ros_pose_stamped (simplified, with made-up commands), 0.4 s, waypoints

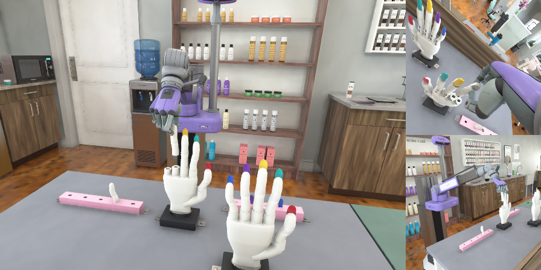R 805 -3 1091, -3 3 -100, 97 -23 -4, 0, tips 18 33 104, 18 61 104, 7 32 70, -8 29 65, -17 31 57. Base. Camera 1468 64 1317, -95 3 -32, 2 100 3
pose: {position: {x: 0.8049, y: -0.0029, z: 1.0911}, orientation: {x: -0.783, y: -0.621, z: 0.003, w: 0.022}}
gripper: {position: 0.0000}
thumb: {thumb_x: 0.0183, thumb_y: 0.0331, thumb_z: 0.1042}
index: {index_x: 0.0184, index_y: 0.0613, index_z: 0.1045}
middle: {middle_x: 0.0066, middle_y: 0.0324, middle_z: 0.0697}
ring: {ring_x: -0.0082, ring_y: 0.0290, ring_z: 0.0645}
little: {little_x: -0.0171, little_y: 0.0311, little_z: 0.0566}
base: {forward: 0.0000, left: 0.0000, turn_left: 0.000}

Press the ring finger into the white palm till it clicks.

pose: {position: {x: 0.8041, y: -0.0029, z: 1.0676}, orientation: {x: -0.776, y: -0.630, z: 0.001, w: 0.025}}
thumb: {thumb_x: 0.0173, thumb_y: 0.0391, thumb_z: 0.1002}
index: {index_x: 0.0197, index_y: 0.0543, index_z: 0.1009}
middle: {middle_x: 0.0066, middle_y: 0.0321, middle_z: 0.0705}
ring: {ring_x: -0.0082, ring_y: 0.0290, ring_z: 0.0625}
little: {little_x: -0.0164, little_y: 0.0307, little_z: 0.0577}
